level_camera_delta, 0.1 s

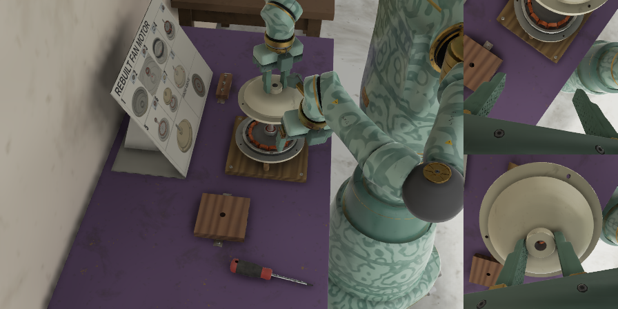R 111 882 1057, -1 100 0, 90 1 43, 36. L 156 864 843, -8 94 33, 97 0 25, 90. Base. Camera 1090, 0 73 68, 100 0 0

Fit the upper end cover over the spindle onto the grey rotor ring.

R496517477500494500464 L500500500 B500500500
